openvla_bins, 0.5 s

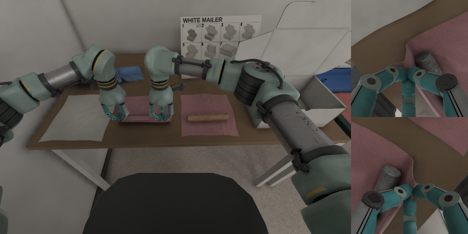R -53 -3 631, 0 69 72, 0 72 -69, 1, tips 0 -4 147, 6 8 147, -10 6 142. L -227 -3 630, 0 69 72, 0 -72 69, 0, tips 0 5 147, 6 -7 147, -6 -5 141. Base. Head 0 50. Camera 538, 0 -64 -77

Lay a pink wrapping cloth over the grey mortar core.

128 114 136 114 127 128 30 128 128 128 128 128 128 128 128 128 128 114 136 115 127 129 29 128 128 128 128 128 128 128 128 128 128 128 128 128 128
